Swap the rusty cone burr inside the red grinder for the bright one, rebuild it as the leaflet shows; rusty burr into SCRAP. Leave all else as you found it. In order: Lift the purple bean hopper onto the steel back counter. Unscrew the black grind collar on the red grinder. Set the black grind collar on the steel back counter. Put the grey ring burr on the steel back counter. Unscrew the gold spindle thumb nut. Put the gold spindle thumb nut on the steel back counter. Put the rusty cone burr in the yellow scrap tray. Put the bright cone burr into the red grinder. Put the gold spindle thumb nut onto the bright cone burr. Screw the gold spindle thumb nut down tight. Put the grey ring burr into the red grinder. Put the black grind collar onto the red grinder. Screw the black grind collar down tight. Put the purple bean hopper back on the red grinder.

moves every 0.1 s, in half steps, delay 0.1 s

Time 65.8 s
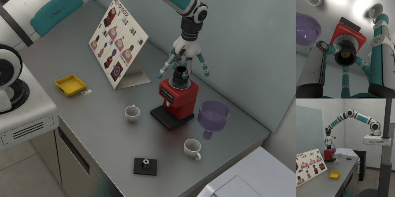C541 R550681502500600500470500595047t500469646i600467640m518526647r481526646l407470644e482567446

R499496496500396498500
R499496496500398498500l502500501
R499496496500398500500
R501496496500396500500
R501496496500396500500
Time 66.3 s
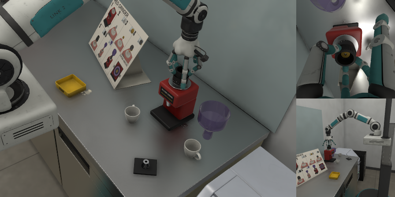C541 R551681502499600500404500527047t500469646i600467640m518526646r481526646l409470645e482567446

R499496496500396500500
R499496496500404498500
R498494498500442498500
R498490498500480500500
hold
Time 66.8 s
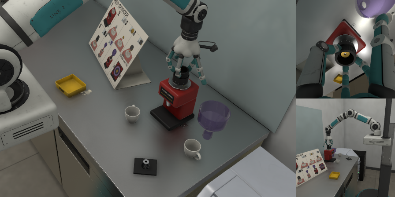C541 R551680502500600500411500454047t500469646i600467640m518526646r481526646l409470645e481566446

hold
hold
R500486498
R500472498
R499458496m486477488
R497450493500504500500
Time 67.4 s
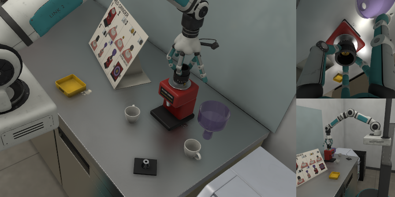C541 R551677502500600500412500452047t500469646i600467640m519526646r481526646l409470645e481565446

R493452486500516500500
R485462474500528500500
R479470465500534500500
R474478459500536500500
R473490455500536500500
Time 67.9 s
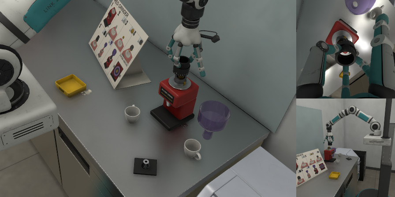C541 R548666498500600500405500469047t500469646i600467640m519525647r482526646l409470645e477556441

R473498453500536502500
R475504456500536502500
R475510458500534500500
R474516459500534500500
R476522460500536500500m484478487r514479488
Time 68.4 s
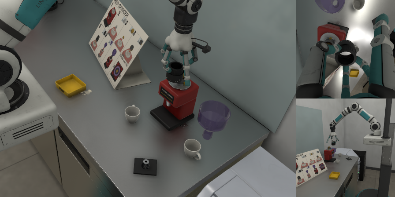C541 R541667486500600500400500504047t500469646i600467640m519525647r482526646l409470645e472547435

R480526463500536500500
R479530465500534502500
R480534469500534502500
R484538472500536500500
R485540474500536500500
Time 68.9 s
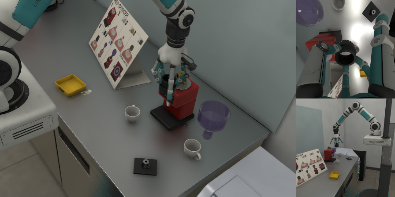C541 R535675477499600500407499537047t500469646i600467640m519526647r481526646l409470645e472545433

R487542477500536500500
R488542479500534500500
R488544481500534500500
R489544483500536498500
R491546484500536498500
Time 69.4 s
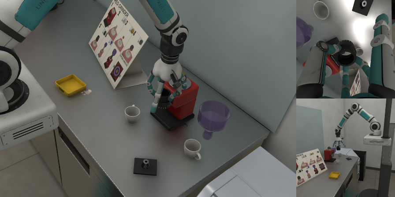C541 R531687471499600500426499567047t500469646i600467640m519526647r481526646l409470645e475548433

R491546486500534500500
R492548488500532500500
R494552489500522500500
R494562489500510500500
R494578489
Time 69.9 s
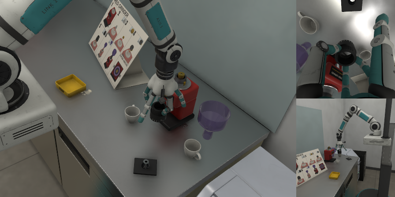C541 R529701468500600500449500586047t500469646i600467640m519526647r481526646l409470645e480555436

R494592489
R495588493
R497574495
R498550498
R498530498
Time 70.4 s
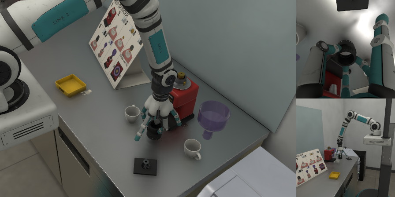C541 R528725466499600500450500587047t500469646i600467640m519526647r481526646l409470645e489572441

R498516498
R498510498
hold
hold
hold
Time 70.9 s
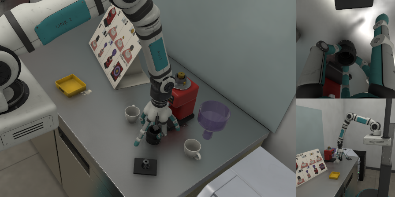C541 R528730466500600500450500586047t500469646i600467640m519526647r481526646l409470645e490576442

Rt500520491m488482491r512484491
R498496498t500507498m496494498r504494498
Rt500499500m500501500r499500500
Rr499501500
Rt500500499m500501500
Rt500500499m501500499r500501499
Rt500498500m502502500r499502500
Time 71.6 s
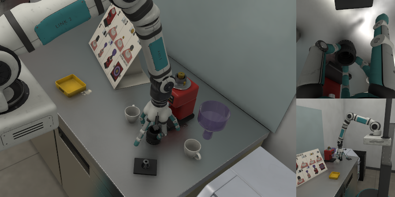C541 R528730466500600500450500586052t500466647i600467640m520527647r480528647l409470645e490576441

Rt500494500i504499497m505506500r496505500l493498496
Rt500492500i508497493m505507500r496506500l487496492
Rt500494500m503505500l487496492
Ri506498495l487496491
R500490498t500501500i510497492m498498500r501499500l488496490
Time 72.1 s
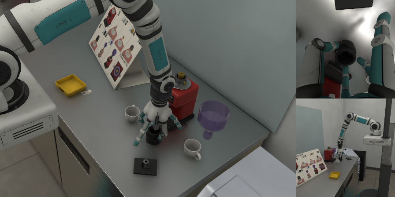C541 R528730466500600500450500586065t500460647i603467638m524533647r477532647l401468640e490576441

R500470498t500508498i508498493m495493498r504494498l494498494
R498450498500506500500t500502500i508498493m498498500r501498500l495499495
R500436500500522500500t500505499i504499496m497496499r502496499l497499497
R502432502500534500500t500498501m501502500r499501501l494498494
R505430507500536500500i504499496m501501500
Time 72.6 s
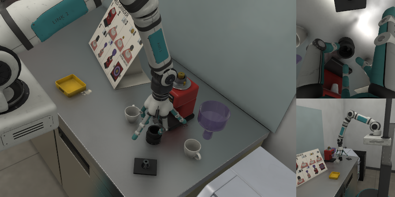C541 R528720466500600500457500590059t500463646i610465632m522530646r478530646l392465633e487568440

R508430510500536500500i504499496l496499496
R509432514500536500500i504499496l496499496
R510434519500536502500i504498496
R514434521500536502500
R519436527500536500500
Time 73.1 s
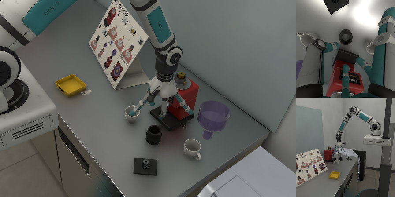C541 R531701470500600500491500600061t500461646i609465633m522531646r477531646l390464632e480556437

R520440531500536500500
R519444533502536500500
R523446536502536500500
R526450539500536500500
R527456543500536500500
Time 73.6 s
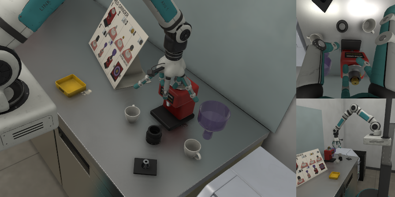C541 R536685479500600500526500597061t500461646i611464631m522531646r477531646l390464632e476552436

R529462547500536500500
R532468550500536500500
R534478552500536500500
R534494552502536500500
R530512548502536500500
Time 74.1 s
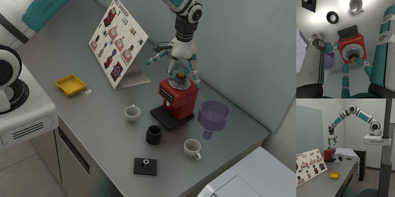C541 R545676493500600499558500581061t500461647i611464631m522531646r477531646l390464632e478557441

R523536534500536500500
R514550519500528498500
R505548507502514498500
R500534498
R499516496
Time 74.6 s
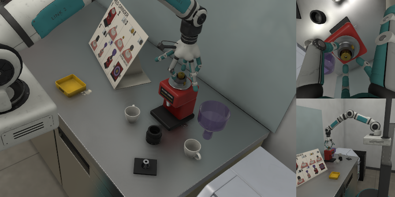C541 R551686502500600500578500563061t500461647i611464631m522531646r477531646l390464632e483570447

hold
hold
hold
R500500498t500503500m499498500r502498500l497499497
R500504498t500505500m498497500r503496500
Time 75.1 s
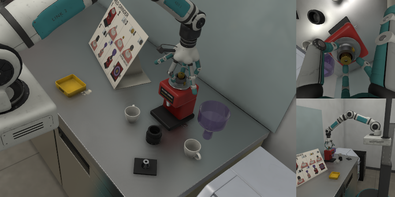C541 R551688502500600500578500563061t500461647i611464631m522531646r477531646l390464632e483571447

Rm497497500
Rt500505500m497497500r503496500
Rt500505500m497497500r503496500
Rt500505500m498496500r503496500
Rt500505500m498496500r503496500
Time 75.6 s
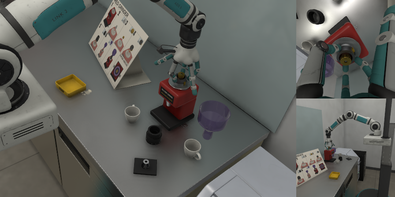C541 R551689502500600500578500563047t500469647i611464631m519526646r481525647l390464631e483571448

Rt500499500m498496500r503496500
Rt500503499i501500499m499498499r502498499l498499498
Rt500510496i499500501m496494497r505493497l500500499
Rt500518492i496501503m492490494r508490494l503501503
Rt500519491i494502505m491489494r509488493l506502505
R499494496i493502505m491488494r509487493l506502505
R499482496i494502505m491487494l506502504
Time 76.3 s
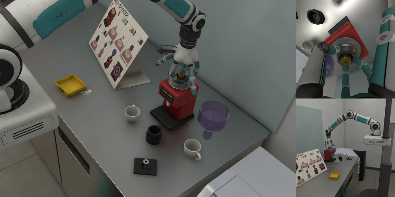C541 R551689502500600500578500563042t500472646i607465634m517524646r483523646l393465635e483571448

R498468498i494502504l505502504
R498448498i494502504
R498432498500502500500i495502503l505502503
R486438499500506500500i494502504l501500501
R469456501500512500500
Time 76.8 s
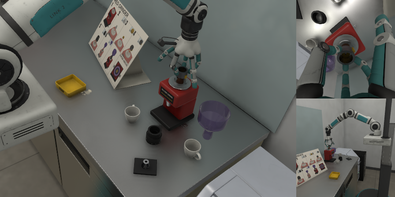C541 R550678502500600500578500562042t500472646i598468640m517524646r483523646l400468640e481565446

R446482504500518500500i495502503l502500501
R425508506500522500500i498501501l501501501
R412528507500524502500
R408538507500524502500i499500500l501500500
R410546507500526500500l499499499
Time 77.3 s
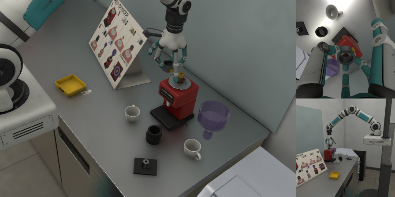C541 R534677504500600500588500547041t500472646i593470644m517524646r483523646l401468641e473556446

R415550506500526500500i498501501l499499499
R415554506500526500500i497501501l502501501
R417556504500526500500
R419558505502526502500
R421558505502524502500t500517492l503501501
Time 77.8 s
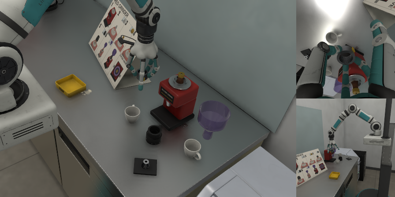C541 R512690506501600500596499526041t500472646i590471645m517524646r483523646l403468642e465555452

R423562506500524500500
R425564506500526500500l503501501
R427566506502526500500l504501502
R429570505502526500500
R434574502500526500500
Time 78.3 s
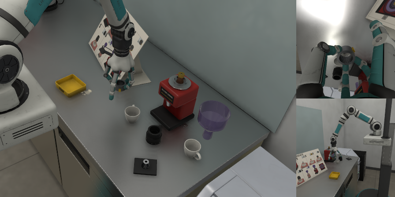C541 R489710509500600500600500499041t500472646i589471645m517524646r483523646l408470644e460562462

R442576502500524500500
R456572503502522500500
R473564500502518500500
R488544497502510500500
R497526497
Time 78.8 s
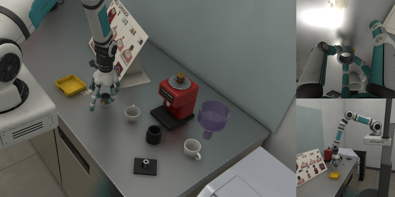C541 R475729510500600500598500478041t500472646i589471645m517524646r483523646l411471645e456576472

R500514500
R498510498
R498504498
hold
hold
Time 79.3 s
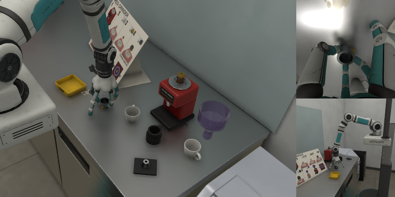C541 R474736510500600500597500476041t500472646i589471645m517524646r483523646l411471645e457580473

Rt500509497m496493497r505493497
R500496498t500501500m500499500r500499500
Rt500499500m500501500r500501500
Rm500501500r500501500
Rt500500499m500501499r500501499
Rt500500499m501501499r499501499
Rt500496500i502500499m503504500r497504500l498500499
Rt500493499i512496494m504505500r496505500l488496493
Rt500494500i513496492m503503501l487496492
Rt500497500i513496492l485495490
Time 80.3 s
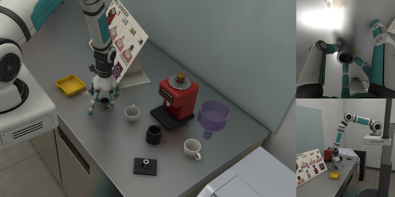C541 R474736511500600500597500476050t500467647i590471645m519527646r481526646l410471645e457580473

R499494496i512496491l488496491
R499478496i510497492l491497493
R500456498500504500500t500501500i508497493m499498500r501499500l493498494
R500430498500516500500t500505500m497495500r503496500
R502408498500526500500t500508500r505493500
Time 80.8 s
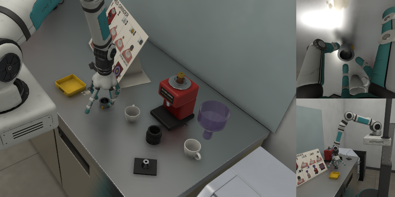C541 R474733510500600500597500475058t500463646i609465632m522530647r478530646l391465632e456576472

R507396495500532500500t500504500m497496500r503497500
R511392496500536500500t500504500m496496500r503496500
R517392496500538500500m498498499r501499499
R522394495498536502500t500507498i498501502m496495498r504495498l502500502
R530396494498536502500t500502500i501500500m499498500r501498500l499500500
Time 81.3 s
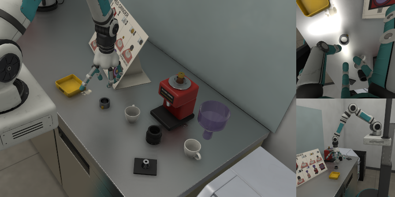C541 R477703510501600501584500446043t500470646i612463629m517523647r483524646l388464629e452555460

R538400494500536500500t500502499m499498499r501499500l500500501
R549404492500536500500t500507497i496501503m496494497r504495498l504501503
R561410491500536500500t500499500i500500499m500500501r500501500l500499500
R574422490498536500500t500504499i498501502m498497499r502497499l501500500
R582436489498536500500t500496503i503499498m502504502r498502502l496499496
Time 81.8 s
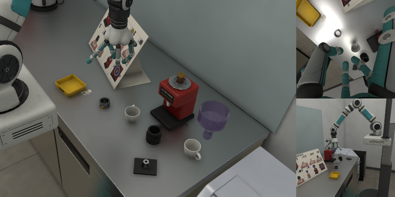C541 R489676509500600501561500420030t500477644i610464632m513518645r486519645l392465633e451541447

R593452488500536500500l496499496
R601468485500536500500m502503501l498500498
R603486486500536500500
R603500486500536500500l498499498
R603514486500536498500l498499498
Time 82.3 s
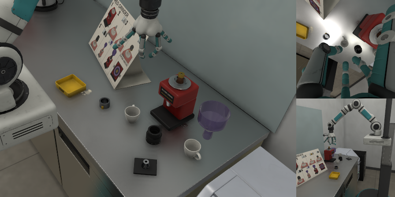C541 R516665506500600500529500404037t500474647i613463629m515522646r484521647l392465634e461544443

R603524486500536498500
R600536485500536498500
R591546485500534498500
R570548489500530498500
R549546492500524498500
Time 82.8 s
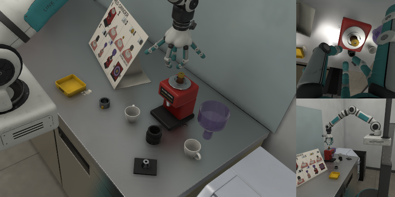C541 R544674503499600500495500400037t500473647i613463629m516522646r484521647l393465635e477559445

R524542495500512498500
R505536497
R498518498
R498504498
hold
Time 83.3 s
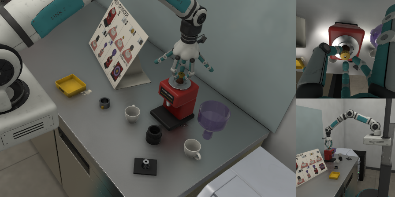C541 R551684502500600500484500401037t500473647i613463629m516522646r484521647l393465635e482569447

hold
R498500498t500504500m498498500r502497500l494498494
R498502498t500506500m498496500r503496500
Rm498496500r503496500
Rt500506500m498496500r503496500
R500498498t500506500m497496500r503496500
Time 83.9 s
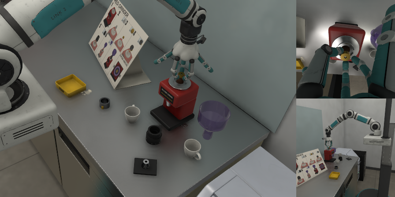C541 R550685502500600500484500401031t500478647i613463629m514520646r486519647l392465634e482569447

Rt500506500r503496500
Rt500500499m497496500r503496500
Rm497496500r500499499
Rt500506498m498498499r502496498
Rt500514494i498501502m496495496r505492495l498499498
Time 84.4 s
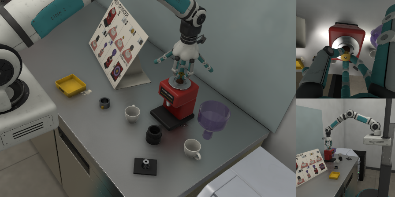C541 R551685502500600500484500401022t500481647i613463629m511515647r489515648l392465633e482569447

Rt500519491i495502505m493491493r509488493l501501501
Rt500515492i493502506m494492495r508490494l504502503
R499498496500498500500i493502506m494492495l505502504
R499498496500476500500i494502505l504501503
R499498496500454500500t500515492i494502505m494491494r507489493l502500501
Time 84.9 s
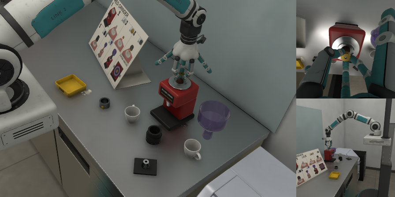C541 R551685502500600500484500401020t500483647i607465635m511515646r490515647l398467638e482569447

R499498496500444500500t500517491m494489493r508488492
R499498496500440500500t500518489m493488492r509487491
R499498496500424500500t500519489i498501501r510486491
R499498496500408500500l497499498
R499496496500400500500i499500501
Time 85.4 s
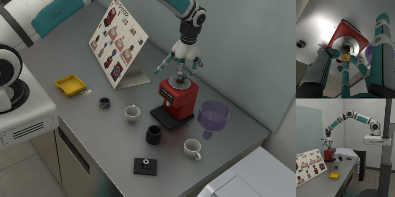C541 R550685502500600500540500408019t500483647i600467640m510514646r490515647l404469643e482569447

R501496496500398500500i496501502m492488492
R501498496500400500500
R501498496500400500500
R501496496500398500500i496501502r509486491
R501496496500398500500i496501502
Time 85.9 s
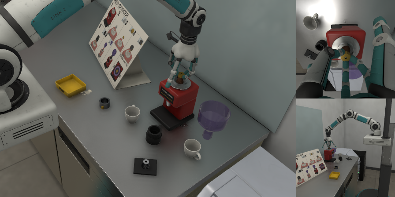C541 R550685502500600500598500481019t500483647i595469642m511514646r490515647l403468642e482569447

R501498496500398500500
R501498496500398500500i497501502
R501496496500400500500
R500496498500400500500
R500498498502398500500
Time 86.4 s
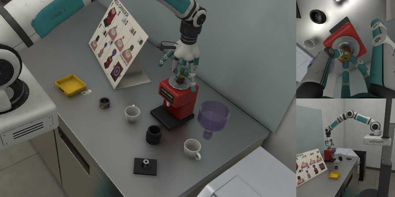C541 R550685502500600500570500571019t500484647i591470645m511515646r490515647l403468642e483569447

R500498498502398500500i501500499
R500496498500398498500
R498496498500398498500
R498498498500398500500i499501500r508486491
R500498498500400500500
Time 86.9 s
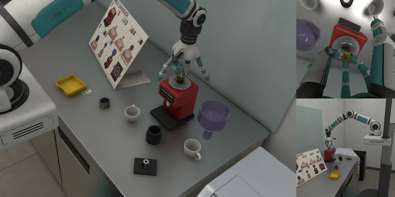C541 R550685502500600500480500598019t500484647i591470644m510515646r490515647l403468642e482569447

R498496498500400500500
R498496498500398500500
R498498498500398500500
R498498498502398500500
R498496498502398500500t500515492i499500500m494490494r507489494
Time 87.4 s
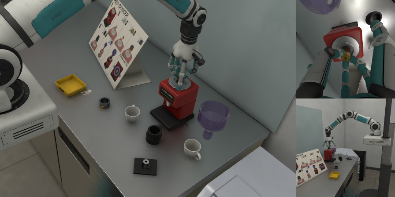C541 R551685502500600499408500538019t500484647i590471645m510515646r489514647l403468642e482569447

R499496496500400500500t500506497m498496498r503496498l499500500
R498498498500402500500t500499500i501500500m500501500r500501500
R498498498500434500500i501500500
R499498496500474500500m501500500r500501500
Rt500500499m501500499r500501499l501500501
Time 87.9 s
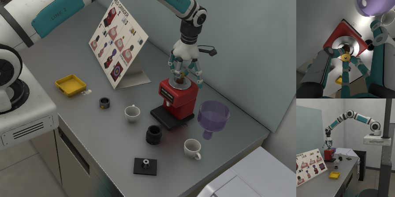C541 R551685502500600500411500454023t500482648i590471645m511516646r488516647l403468642e482569447

R498498498500504500500t500498499i501500499m502502499r499502499l500500501
R498498498500536500500t500493499i507497496m504505500r496505499l495498497
R498498498500576500500t500492499i515495491m504505501r497504500l492498494
R499498496500598500500t500495500i516494490m503503501l488496491
R501498496500602500500t500499500i514495490l490497492
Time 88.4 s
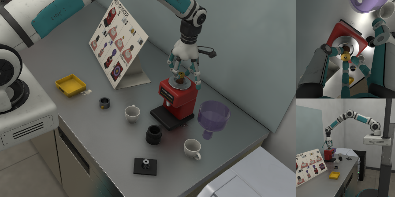C541 R550685502500600499402500479033t500476647i596469641m514520646r486519646l399467639e482569447

R500498498500602500500t500501500i509497493l492497493
R498498498500602500500i506498495
R498498498500602500500
R498498498500602500500l498500498
R499498496500600500500i501500499
